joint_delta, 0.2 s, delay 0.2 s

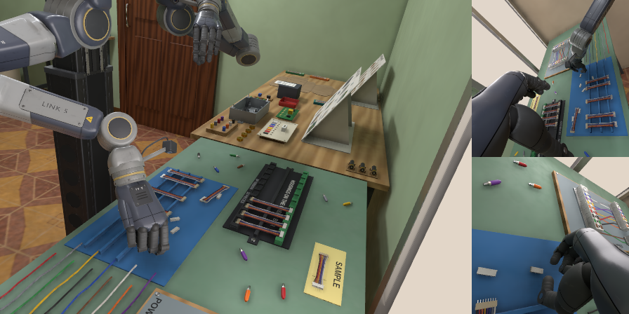R joints 99 71 -127 120 12 -59 83, 358 -367 19, 2 -1 -100, 85 -52 2, 9, tips 17 29 106, 18 64 108, 6 43 74, -10 40 66, -21 39 60. L joints 46 75 -43 144 96 -84 27, 249 39 319, 10 -24 -97, -37 89 -26, 96, tips 15 12 123, 21 -106 124, 4 -106 125, -13 -107 122, -28 -104 102. Torso joints 582. Base. Camera 633 -815 490, -25 87 -44, 94 33 12

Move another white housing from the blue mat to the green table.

R478461494482473473515501t500500500i500500500m500500499l500500500 B500500500
